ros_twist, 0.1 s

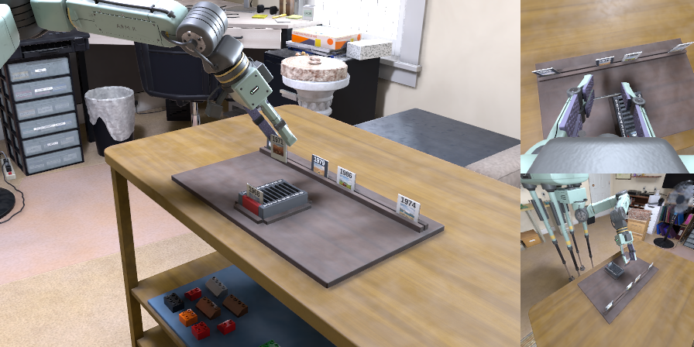R 758 -248 127, 48 -34 -81, -52 -85 5, 45. Camera -72 -771 491, 75 51 -42, 57 -82 0

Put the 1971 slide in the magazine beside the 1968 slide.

twist: {linear: {x: -0.221, y: -0.047, z: -0.006}, angular: {x: -0.10, y: 0.03, z: 0.01}}
gripper: {position: 0.043}
